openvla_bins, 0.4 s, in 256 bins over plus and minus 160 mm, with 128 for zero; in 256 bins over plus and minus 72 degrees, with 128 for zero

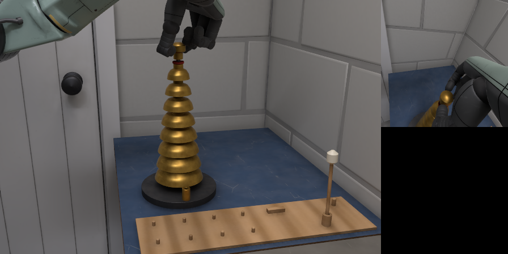R -24 -134 765, -27 85 46, 51 -27 81, 19, tips 22 30 128, 23 83 130, 8 52 89, -13 48 79. Base. Camera 400, 0 -95 -32

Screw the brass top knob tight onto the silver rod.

128 128 127 128 128 128 28 128 132 128 128 124 128 128 128 128 128 128 128 128 128 128
